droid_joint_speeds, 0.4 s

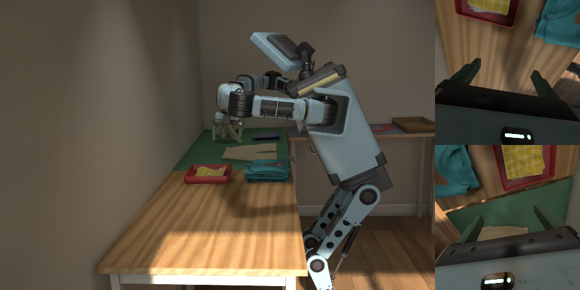R joints 137 57 -108 115 97 -81 -33, 471 -274 1019, 12 3 -99, 99 -2 12, 108. L joints 123 19 -91 100 94 -90 -9, 471 30 1022, 10 0 -100, -100 2 -10, 108. Torso joints 431. Base. Camera 262 1934 1430, 13 -97 -22, -99 -12 -6

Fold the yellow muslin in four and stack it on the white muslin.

done
